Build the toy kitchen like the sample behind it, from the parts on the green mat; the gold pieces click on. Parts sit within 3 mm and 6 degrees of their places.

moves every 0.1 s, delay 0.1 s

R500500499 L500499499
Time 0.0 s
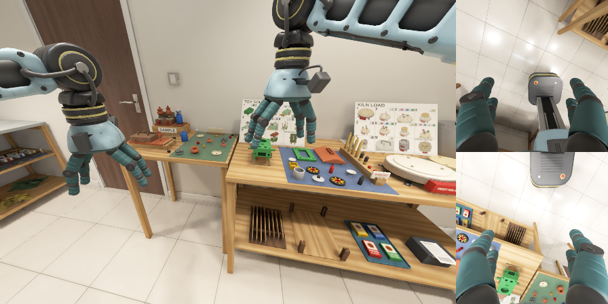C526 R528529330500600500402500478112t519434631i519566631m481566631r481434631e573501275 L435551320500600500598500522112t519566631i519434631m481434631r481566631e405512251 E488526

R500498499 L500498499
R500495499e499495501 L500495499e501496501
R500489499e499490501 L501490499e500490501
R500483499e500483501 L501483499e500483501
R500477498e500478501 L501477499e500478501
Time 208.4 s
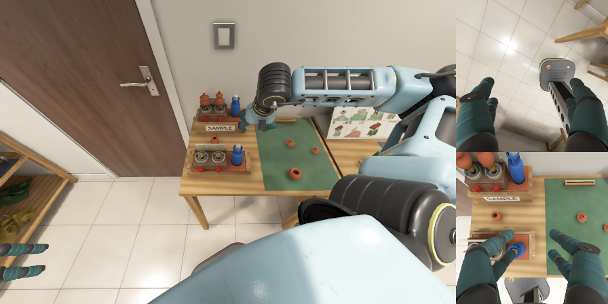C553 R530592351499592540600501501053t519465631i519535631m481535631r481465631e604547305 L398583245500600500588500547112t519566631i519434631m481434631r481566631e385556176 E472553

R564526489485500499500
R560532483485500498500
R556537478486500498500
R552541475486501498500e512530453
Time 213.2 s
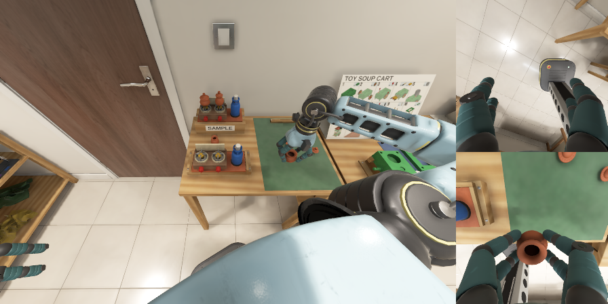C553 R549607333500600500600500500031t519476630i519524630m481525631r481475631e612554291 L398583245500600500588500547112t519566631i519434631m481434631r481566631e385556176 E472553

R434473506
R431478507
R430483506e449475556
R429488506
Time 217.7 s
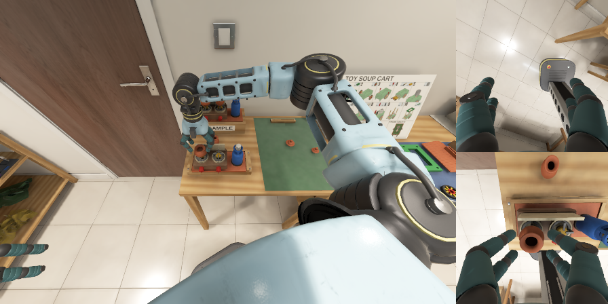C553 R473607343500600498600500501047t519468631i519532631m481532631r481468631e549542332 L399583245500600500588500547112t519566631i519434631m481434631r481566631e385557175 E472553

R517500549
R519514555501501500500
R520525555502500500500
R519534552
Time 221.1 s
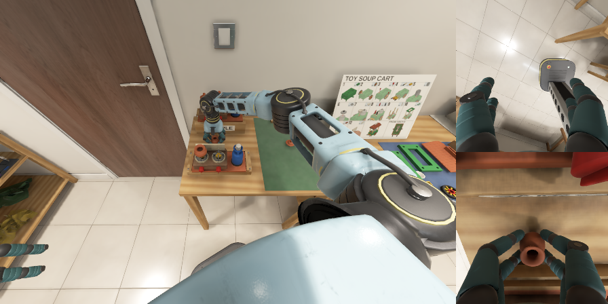C553 R483642376500600500600500501021t519482631i519519631m481520631r481481631e540562331 L399583245500600500588500547112t519566631i519434631m481434631r481566631e385557175 E472553

R501478499
R502460497
R503446493e514470505
R503439486
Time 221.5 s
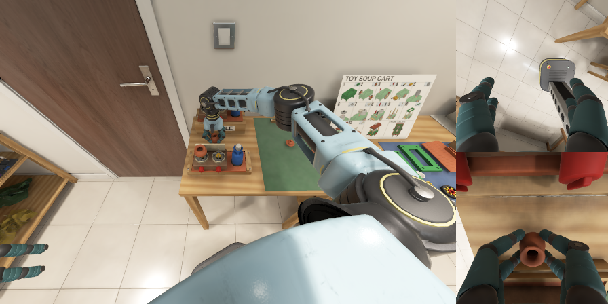C553 R483631375500600500600500501021t519482631i519519631m481520631r481481631e544556332 L399584245500600500588500547112t519566631i519434631m481434631r481566631e385557175 E472553

R505437478
R507441468
R509448458
R511460449
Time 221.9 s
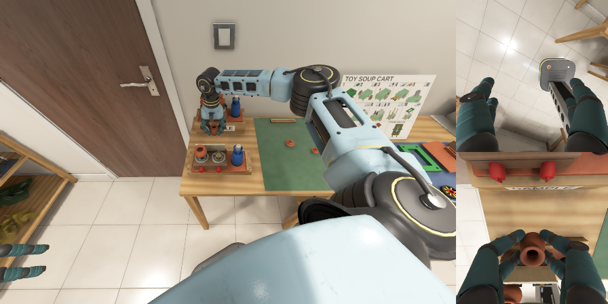C553 R485612366499600501600501501021t519482631i519519631m481520631r481481631e553546332 L399584245500600500588500547112t519566631i519434631m481434631r481566631e385557175 E472553

R512473441
R513490440
R512507444
R509519458
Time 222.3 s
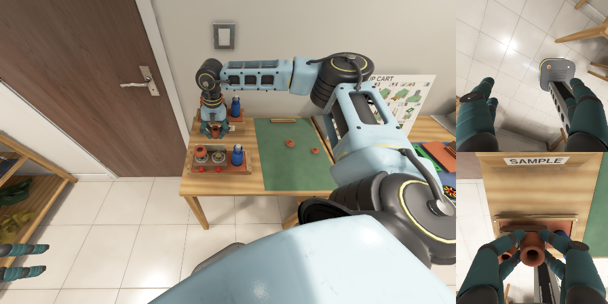C553 R488606350500600501600500501021t519482631i519519631m481520631r481481631e563543331 L399584245500600500588500547112t519566631i519434631m481434631r481566631e385557175 E472553

R505525474
R503522488
hold
hold
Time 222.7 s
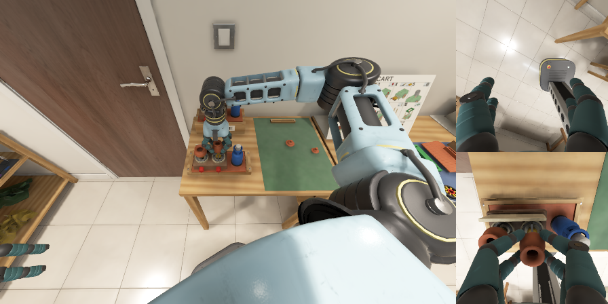C553 R490613341500600500600500501021t519482631i519519631m481520631r481481631e565546330 L399584245500600500588500547112t519566631i519434631m481434631r481566631e385557175 E472553

hold
hold
hold
R500502500
R500504501
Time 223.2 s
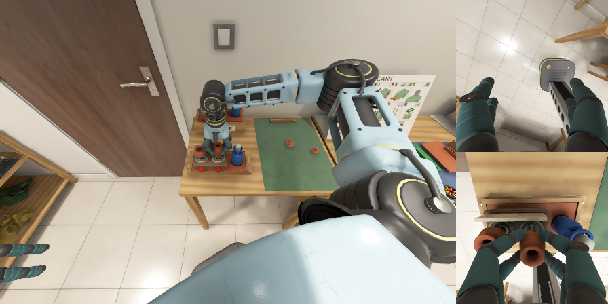C553 R490614341500600500600500501021t519482631i519519631m481520631r481481631e565546331 L399584245500600500588500547112t519566631i519434631m481434631r481566631e385557175 E472553

R500504501e498497500
R501503500e499498500
R501503500
R501503499
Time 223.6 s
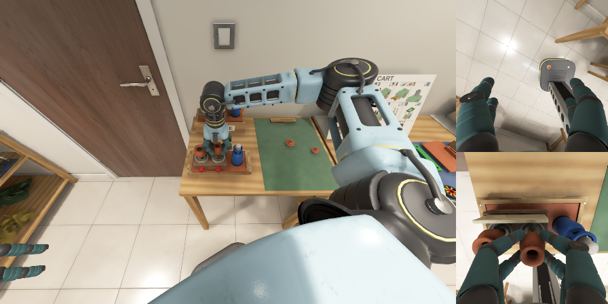C553 R490615342500600500600500501021t519482631i519519631m481520631r481481631e564545331 L399583245500600500588500547112t519566631i519434631m481434631r481566631e385556175 E472553

R501503500
hold
hold
R501500499
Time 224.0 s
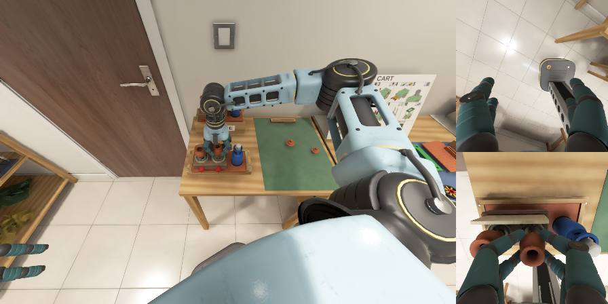C553 R489616342500600500600500501021t519482631i519519631m481520631r481481631e564546331 L399583245500600500588500547112t519566631i519434631m481434631r481566631e385556175 E472553

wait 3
Rt500504499i500494498m500494498r500505499
R501501499t500501500i500498500m500498500r500502500
Rt500499500i500501500m500501500r500499500
R501499499t500497500i500503500m500503500r500497500
R501489500t500495500i500505500m500505500r500495500
R501477500t500490500i500509500m500509500r500490500
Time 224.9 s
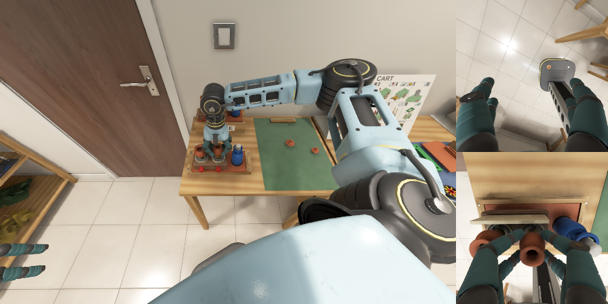C553 R489615342500600500600500501029t519478631i519523631m481524631r481477631e564545331 L399583245500600500588500547112t519566631i519434631m481434631r481566631e385556175 E472553

R503462500500502500500i500507500m500507500r500493500
R508454501500503500500t499496500i500504500m500503500r500497500
R522459507500506500500
R538471513499509500500
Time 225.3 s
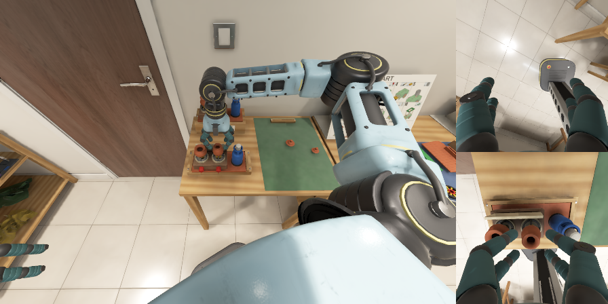C553 R492602342500600500600500497041t518472631i519529631m481529631r481472631e568541329 L399584245500600500588500547112t519566631i519434631m481434631r481566631e385557175 E472553

R553488518499512500500
R562501521500514499500
R566511522500515499500e545507478
R566517522500516499500e543511476
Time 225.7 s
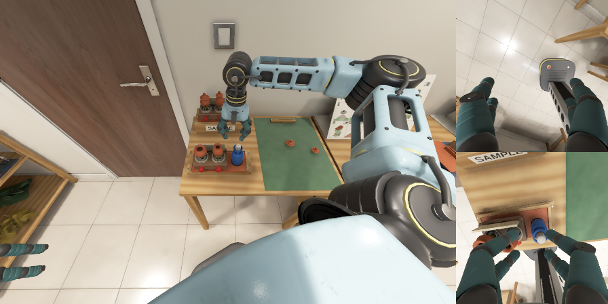C553 R513601350500600500598500480040t518472631i519529631m481528631r481472631e582543323 L399583245500600500588500547112t519566631i519434631m481434631r481566631e385557175 E472553

R565521522500517499500e539512475
R564523522500517499500
R563525522500517499500
R563527521500518499500
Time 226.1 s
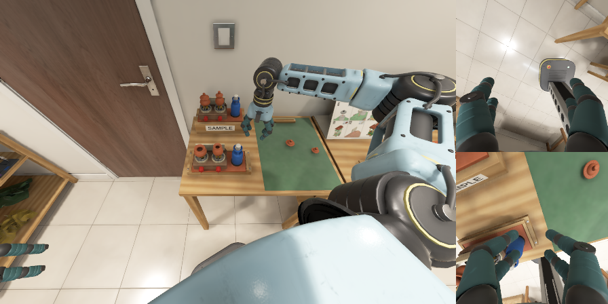C553 R534609358500600499592500461040t518472631i519529631m481528631r481472631e595547315 L399583245500600500588500547112t519566631i519434631m481434631r481566631e385556175 E472553

R562528521501517499500
R561529521501517499500
R561530521501516499500
R560531520501516500500
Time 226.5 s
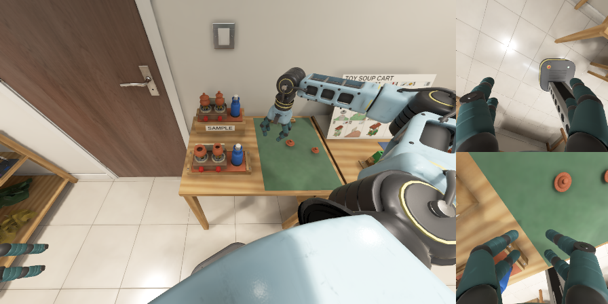C553 R552617365500600499584500446040t518472631i519529631m481528631r481472631e602551308 L399583245500600500588500547112t519566631i519434631m481434631r481566631e385556176 E472553

R559533520501515500500
R555534518501514499500
R544533514501511499500
R531529510501508499500
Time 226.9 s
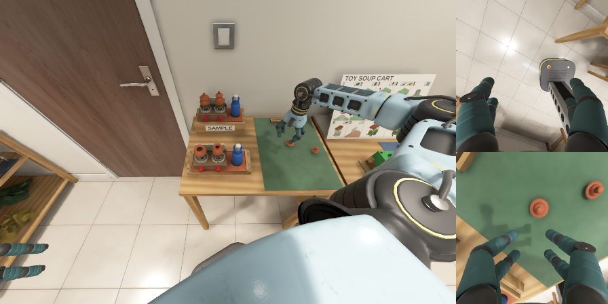C553 R570629371500600499574500433040t518472631i519529631m481528631r481472631e604552306 L398583245500600500588500547112t519566631i519434631m481434631r481566631e385556176 E472553

R517519506
hold
hold
R500500499
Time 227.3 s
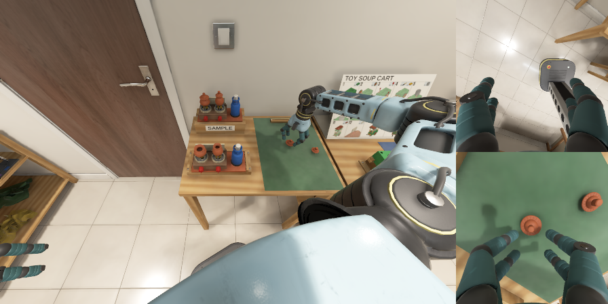C553 R575634373500600500571500430040t518472631i519529631m481528631r481472631e603553306 L398583245500600500588500547112t519566631i519434631m481434631r481566631e385556175 E472553

hold
hold
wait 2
R498499499
hold
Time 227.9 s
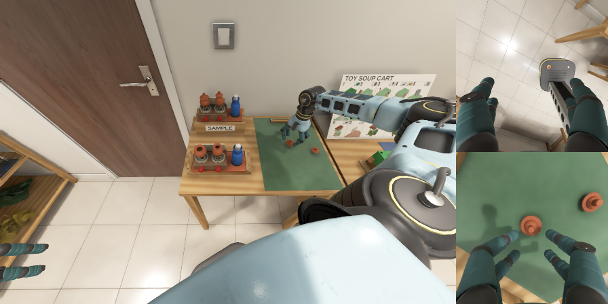C553 R574634373500600500571500430040t518472631i519529631m481528631r481472631e603553306 L398583245500600500588500547112t519566631i519434631m481434631r481566631e385556176 E472553

hold
hold
hold
R499507499t500506500i500494500m500495500r500505500
R499514499500501500500
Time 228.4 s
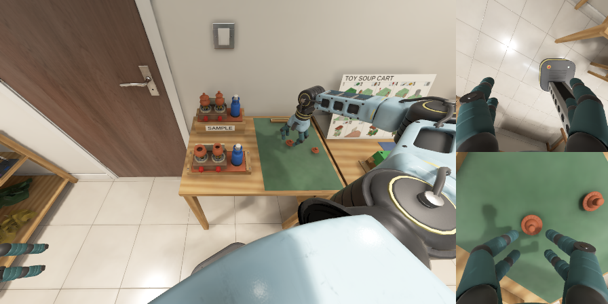C553 R574634373500600500571500430039t518473631i519528631m481528631r481473631e603553307 L398583245500600500588500547112t519566631i519434631m481434631r481566631e385556176 E472553

R499517499t500506500m500495500r500505500
R500515499t500502499i500497499m500497499
R500509499t500506498i500492498m500492498r500507498
Rt500501500i500498500m500498500r500502500
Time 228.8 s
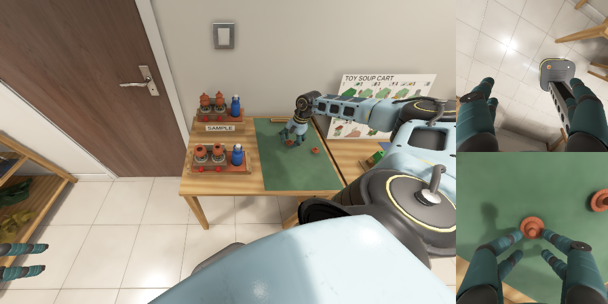C553 R574640373500600500571500429023t518481630i519520630m481520630r481480630e602554308 L398583245500600500588500547112t519566631i519434631m481434631r481566631e385556175 E472553

hold
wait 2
R500500499t500505500i500494500m500494500r500505500
Ri500490500m500490500r500510500
R501500499t500506500i500495500m500495500
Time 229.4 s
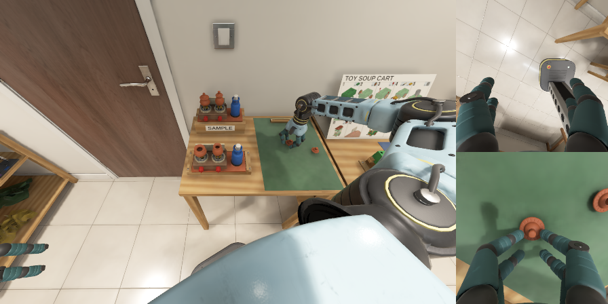C553 R574640373500600500571500429015t518484631i519515631m481515631r481485631e602554308 L398583245500600500588500547112t519566631i519434631m481434631r481566631e385556176 E472553

Rt500505500i500495500m500495500r500505500
Rt500501500i500499500m500499500r500501500
Rt500504498i500493498m500493498r500505498
R500497499t500505498i500490497m500491497r500508497
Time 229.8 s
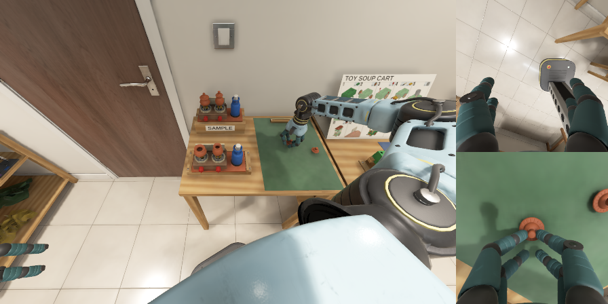C553 R574640373500600500571500429009t518487631i519512631m481511630r481490630e602554308 L398583245500600500588500547112t519566631i519434631m481434631r481566631e385556176 E472553

R498485498t500506498
R493471497
R481460493
R468456489
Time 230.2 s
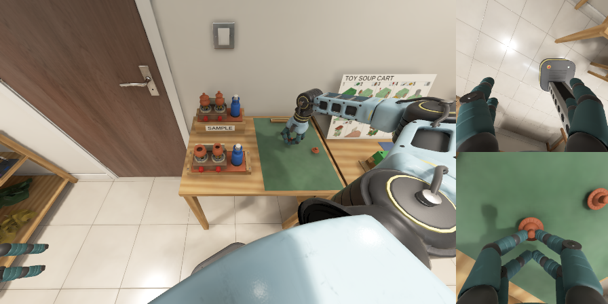C553 R572633372500600500571500429008t518487631i519511631m481507629r481493629e603553306 L398583245500600500588500547112t519566631i519434631m481434631r481566631e385556175 E472553

R456457485
R449460482
R445465481e491491511 Le499500500
R443468480
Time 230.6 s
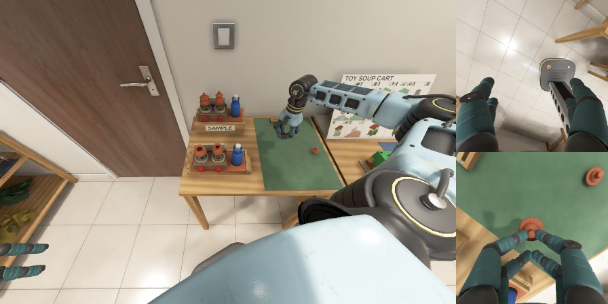C553 R554618366500600501571500429008t518487631i519511631m481507629r481493629e603551307 L398583245500600500588500547112t519566631i519434631m481434631r481566631e385556176 E472553

R442470480
R441471479
R441473479
R440474479
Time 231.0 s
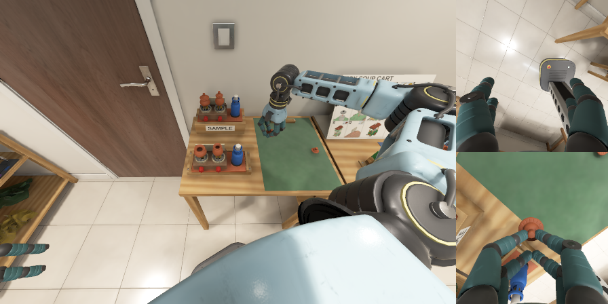C553 R537610360501600500571500429008t518487631i519511631m481507629r481493629e597548313 L399584245500600500588500547112t519566631i519434631m481434631r481566631e385557176 E472553

R440475479
R440476479e466484524
R440477479
R440478479
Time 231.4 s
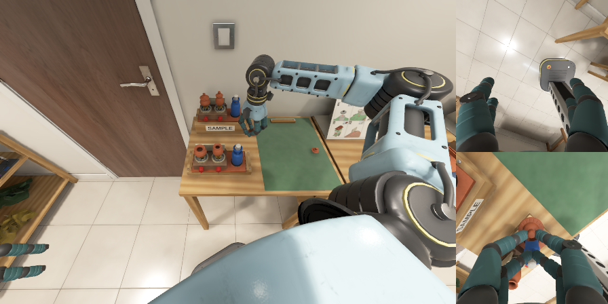C553 R516602353501600500571500429008t518487631i519511631m481507629r481493629e586543321 L399583245500600500588500547112t519566631i519434631m481434631r481566631e385557176 E472553

R439480479
R439482479
R438484478
R438487478e445488513
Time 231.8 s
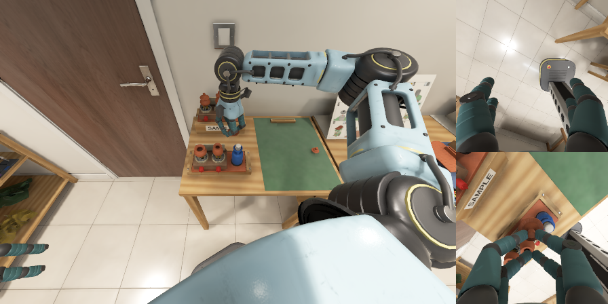C553 R493595346501600500571499429008t518487631i519511631m481507629r481493629e570539328 L399583245500600500588500547112t519566631i519434631m481434631r481566631e385557176 E472553

R437492478e444489509
R439498479
R447510482
R459520485500499501500
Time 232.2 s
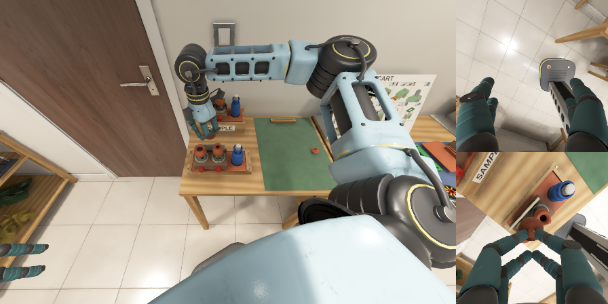C553 R475594340501600500571499429008t518487631i519511631m481507629r481493629e551536331 L399583245500600500588500547112t519566631i519434631m481434631r481566631e385557176 E472553

R475526491
R489525496
R498518499
hold
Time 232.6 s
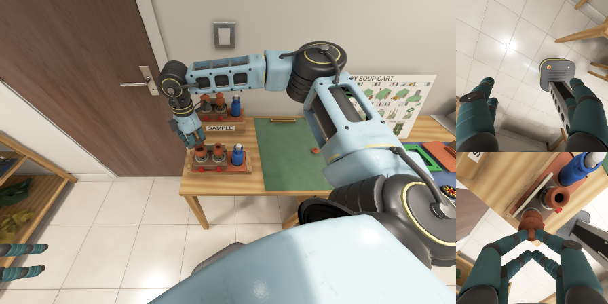C553 R469602337501600500571499430008t518487631i519511631m481507629r481493629e544539331 L399583245500600500588500547112t519566631i519434631m481434631r481566631e385557176 E472553

hold
hold
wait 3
R503499500
hold
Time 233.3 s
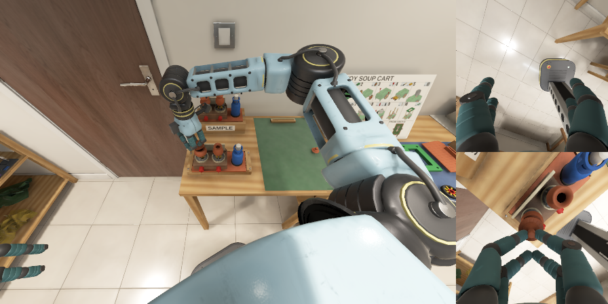C553 R469603337500600500571500430008t518487631i519511631m481507629r481493629e545540331 L399583245500600500588500547112t519566631i519434631m481434631r481566631e385557176 E472553

hold
hold
hold
R502502500
R503504500
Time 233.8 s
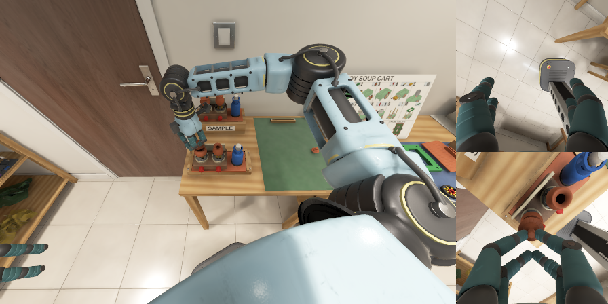C553 R469603338500600500571500430008t518487631i519511631m481507629r481493629e545540331 L399583245500600500588500547112t519566631i519434631m481434631r481566631e385557176 E472553

R503507500
R502508500
R501508500
R501507500
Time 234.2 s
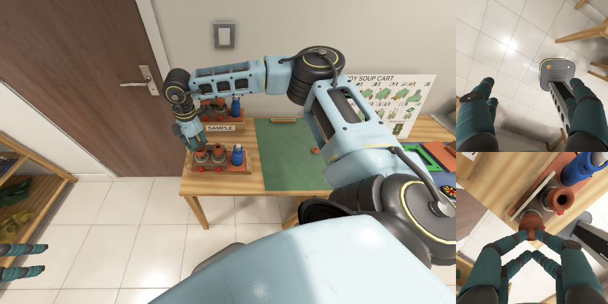C553 R469606338500600500571500430008t518487631i519511631m481507629r481493629e545541331 L399583245500600500588500547112t519566631i519434631m481434631r481566631e385557176 E472553

hold
R502502499
hold
hold
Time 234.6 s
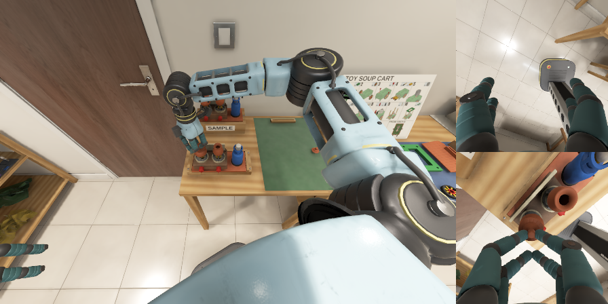C553 R469607338500600500571500430008t518487631i519511631m481507629r481493629e545541332 L399583245500600500588500547112t519566631i519434631m481434631r481566631e385557176 E472553

hold
R501499500t500503499i500493497m500498499r500502499
Rt500501500i500498499m500499500r500501500
Rt500499500i500501500m500501500r500499500
R501496499t500497500i500503500m500503500r500497500
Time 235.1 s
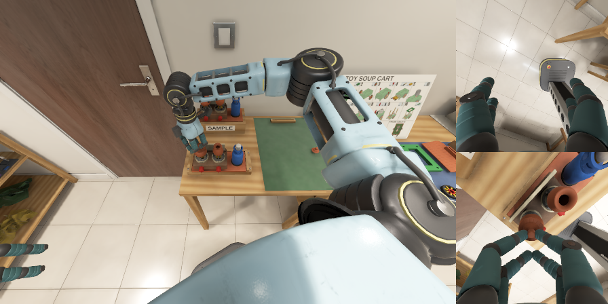C553 R469607338500600500571500430009t518487631i519512631m481507629r481493629e545541331 L399583245500600500588500547112t519566631i519434631m481434631r481566631e385557176 E472553

R502486499t500495500i500505500m500505500r500495500
R506475500t500492500i500509500m500511501r500489501
R519470503t500495500m500511502r500490502
R535471505i500505500r500491501
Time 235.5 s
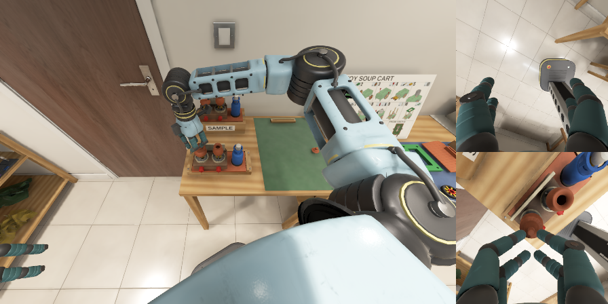C553 R470602338500600500571500430021t518480631i519518631m481514630r481486630e547539331 L399583245500600500588500547112t519566631i519434631m481434631r481566631e385557175 E472553

R552480508m500505501r500495501
R563491510e556498493
R568501511e560503489
R569507511
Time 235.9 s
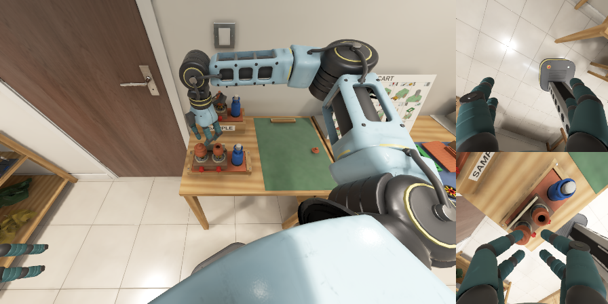C553 R489596341500600500571501430026t518479631i519521631m481520631r481480631e565538329 L399583245500600500588500547112t519566631i519434631m481434631r481566631e385557175 E472553

R569511511r500499500
R569514510
R569516510
R569517510
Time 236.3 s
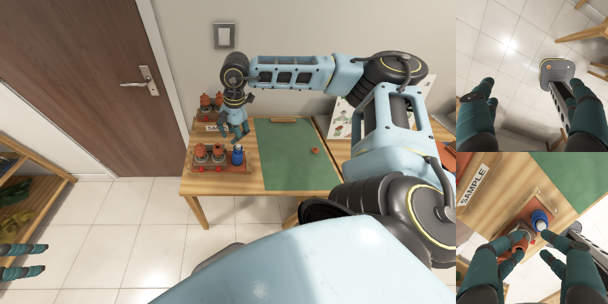C553 R509600345499600500571501430026t518479631i519521631m481521631r481479631e585543322 L399583245500600500588500547112t519566631i519434631m481434631r481566631e385557175 E472553

R568518510
R568519510
R567519510
R567520510
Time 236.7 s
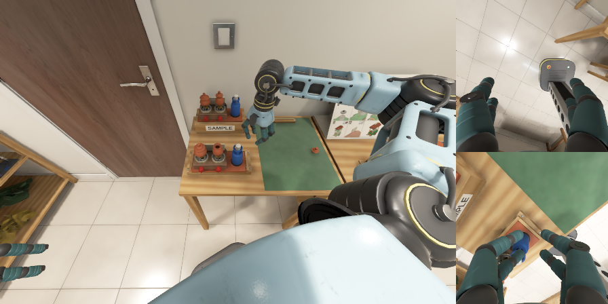C553 R531605349499600500571500430026t518479631i519521631m481521631r481479631e600548310 L399583245500600500588500547112t519566631i519434631m481434631r481566631e385557176 E472553

R567521510
R567521510
R567522510
R566522510e515510469
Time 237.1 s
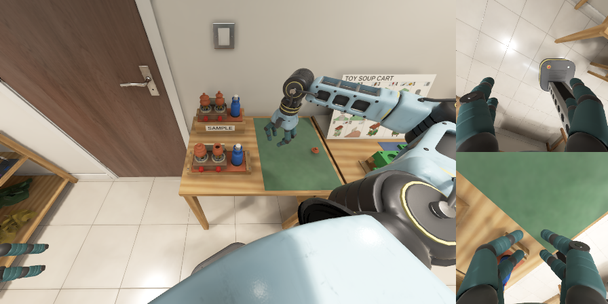C553 R553612353499600500571500430026t518479631i519521631m481521631r481479631e609552298 L398583245500600500588500547112t519566631i519434631m481434631r481566631e385557176 E472553

R565522510
R565523510
R565524510
R565525510
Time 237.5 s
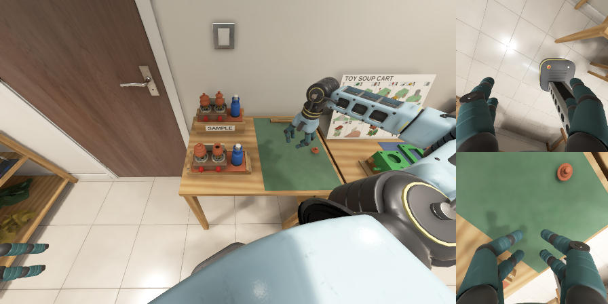C553 R578621357499600499571500430026t518479631i519521631m481521631r481479631e613555290 L398583245500600500588500547112t519566631i519434631m481434631r481566631e385557176 E472553

R563526510
R560527509e501503496
R548526507
R535524505
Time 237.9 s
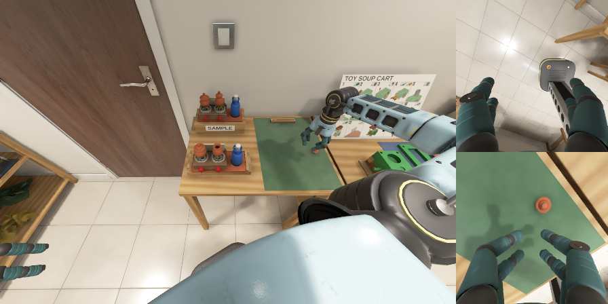C553 R598630360499600499571500430026t518479631i519521631m481521631r481479631e613555288 L398583245500600500588500547112t519566631i519434631m481434631r481566631e385557176 E472553

R519516503
R509508501
hold
hold
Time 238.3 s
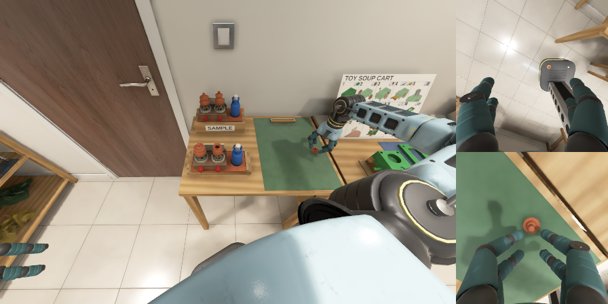C553 R603635361500600500571500430026t518479631i519521631m481521631r481479631e613555289 L398583245500600500588500547112t519566631i519434631m481434631r481566631e385556176 E472553

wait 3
R499499499
R498499498
hold
hold
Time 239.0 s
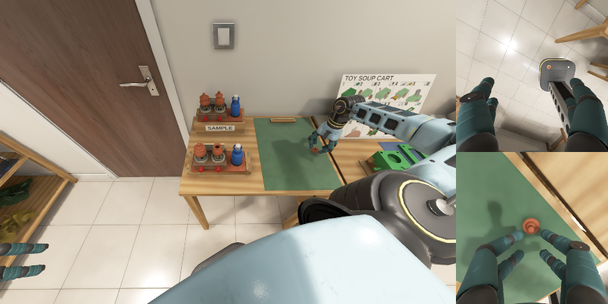C553 R602634361500600500571500430026t518479631i519521631m481521631r481479631e613555289 L398583245500600500588500547112t519566631i519434631m481434631r481566631e385556176 E472553

R499500499
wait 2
R500499499
R500503499
R500509500
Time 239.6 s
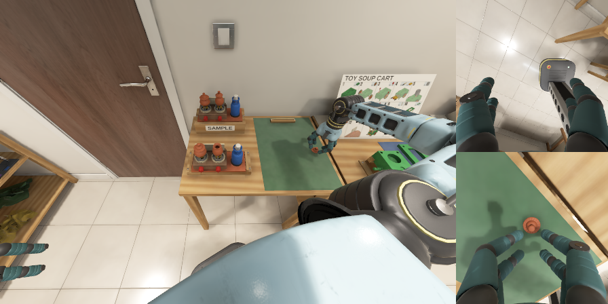C553 R602635361500600500571500430026t518479631i519521631m481521631r481479631e613555289 L398583245500600500588500547112t519566631i519434631m481434631r481566631e385556176 E472553

R500514500
R500515500
R500512499
hold
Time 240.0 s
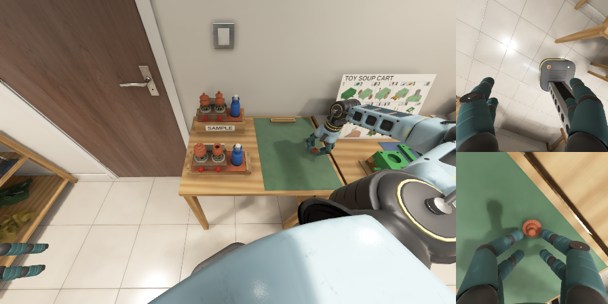C553 R602640361500600500571500430026t518479631i519521631m481521631r481479631e612555291 L398583245500600500588500547112t519566631i519434631m481434631r481566631e385556176 E472553

hold
R500500499
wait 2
Rt500510500i500494500m500495500r500510500
hold
